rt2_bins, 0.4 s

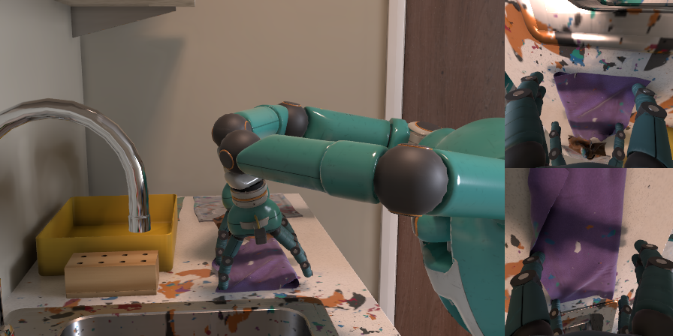R 503 5 33, -20 0 -98, -98 -1 20, 126, tips 0 -76 145, 12 74 146, -12 74 147. L 505 130 28, -18 -20 -96, 98 -5 -17, 126, tips 0 75 145, 12 -74 147, -12 -74 147. Base. Camera 637 1159 412, -11 -98 -18, -99 11 -1

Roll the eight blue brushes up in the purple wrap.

0 128 128 127 128 128 128 1 128 128 128 128 128 128 128 128 128 128 128 128 128 128 128 0 128 128 128 128 128 128 128 128 128 128 128 128
